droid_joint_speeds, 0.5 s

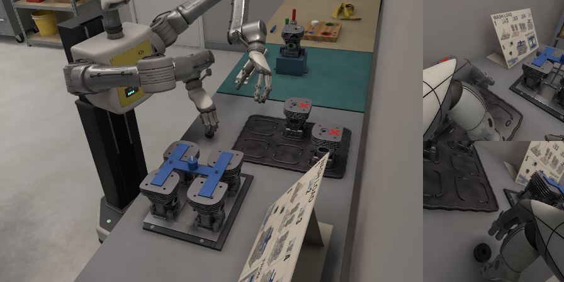R joints 104 26 -88 115 -106 99 -43, 454 18 57, 0 0 -100, 88 -47 0, 49, tips 13 18 134, 25 83 136, 7 84 135, -11 84 131. L joints 117 72 -114 126 90 -16 72, 591 82 204, -20 -54 -82, -94 35 -1, 104, tips 9 10 133, 24 -110 136, 6 -112 136, -11 -112 132. Torso joints 624. Base. Camera 1187 -965 885, -48 65 -59, 83 55 -6

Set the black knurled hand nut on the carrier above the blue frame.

[0.00, 0.01, 0.00, 0.00, 0.00, 0.00, -0.01, 0.52, 0.000, 0.000, 0.000, 0.000, 0.000, 0.000, 0.000, 0.000, 0.000, 0.000, 0.000, 0.000, 0.00, 0.00, 0.00, 0.00, 0.00, 0.00, 0.00, 0.00, 0.000, 0.000, 0.000, 0.000, 0.000, 0.000, 0.000, 0.000, 0.000, 0.000, 0.000, 0.000, 0.000, 0.000, 0.000, 0.000]
